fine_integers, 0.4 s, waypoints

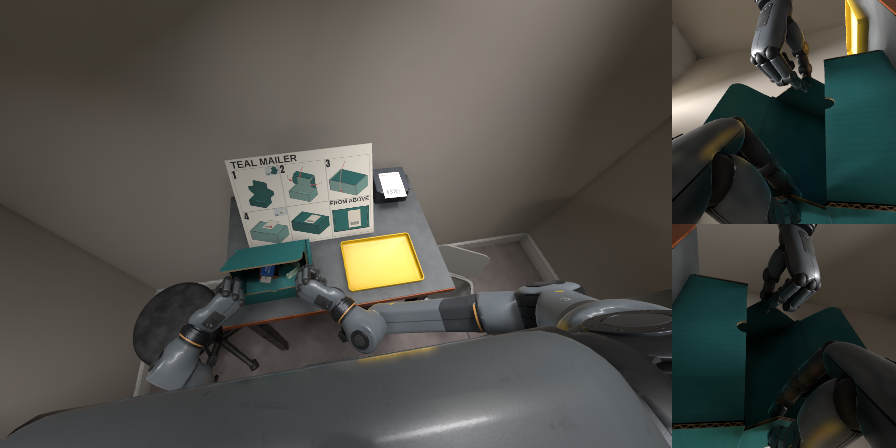R 397 25 975, 95 10 -31, 5 88 46, 0, tips 15 32 123, 24 51 123, 6 45 64, -14 43 57. L 395 212 977, 95 -8 -30, -8 87 -48, 0, tips 15 -32 123, 23 -43 122, 6 -45 63, -14 -43 56. Base. Head -9 57. Camera 119 -10 1616, 53 -8 -84, -15 -99 0
39675,2548,97456,3784,18693,4230,0,1463,3242,12289,2392,5148,12295,560,4495,6369,-1355,4284,5689,39496,21211,97730,-4198,18477,-4161,0,1525,-3181,12277,2313,-4300,12220,560,-4521,6318,-1355,-4269,5605,0,0,0,-1516,10000

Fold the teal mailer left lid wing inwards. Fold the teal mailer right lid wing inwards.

36257,2365,98615,2937,18821,3929,1583,1684,2238,12294,2569,6892,12471,560,4374,7394,-1338,4090,6564,39502,21228,97713,-4190,18484,-4158,0,2190,-4746,11839,2212,-2980,11508,560,-4500,6378,-1345,-4273,5597,-5,-1,1,-1496,9986
